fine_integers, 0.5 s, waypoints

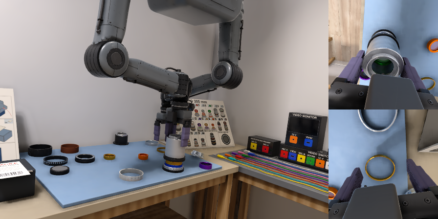R 307 -223 74, 0 0 -100, -2 -100 0, 94. L 67 -53 124, 0 1 -100, 100 0 0, 76. Base. Camera -604 655 334, 73 -68 -10, -68 -73 9
30716,-22268,7384,31391,-270,29,9390,6659,-5341,12428,-22201,-22131,-19,7560,0,0,0

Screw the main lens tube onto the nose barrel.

30730,-22281,7390,31391,-268,35,9390,6691,-5358,9694,-22236,-22139,-12,6186,2,4,0
